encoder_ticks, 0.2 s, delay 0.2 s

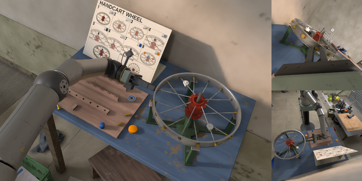R joints -17 86 -22 41 -64 90 -100, 727 -109 128, 0 -100 0, -72 0 69, 19. Torso joints 548. Camera 37 -334 916, 61 26 -75, 48 -87 9
1854,3024,1801,2520,1324,3069,912,19,548

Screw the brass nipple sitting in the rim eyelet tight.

1863,3025,1823,2518,1298,3077,536,19,548
